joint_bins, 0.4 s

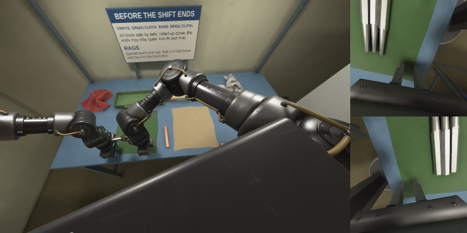R joints 79 -10 -115 97 -69 -14 124, 357 36 13, 0 0 -100, 95 -30 0, 24. L joints 86 24 -125 112 -56 -17 67, 412 197 13, 0 0 -100, -95 30 0, 24. Torso joints 836. Base. Head -23 57. Camera 114 -27 668, 50 -21 -84, -39 -92 0

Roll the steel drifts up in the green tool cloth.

128 129 128 127 129 129 125 26 128 127 128 126 128 130 127 26 128 128 128 128 128 128
